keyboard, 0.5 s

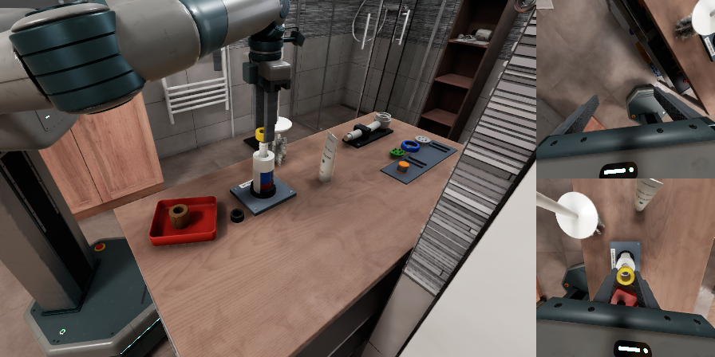R -4 300 597, 0 100 0, 48 0 -88, 38. L -167 239 999, 0 100 0, 14 0 -99, 128. Camera 491, 1 59 81, 100 -2 0

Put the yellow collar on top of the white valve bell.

R> a1 f37 w1 q1 x4
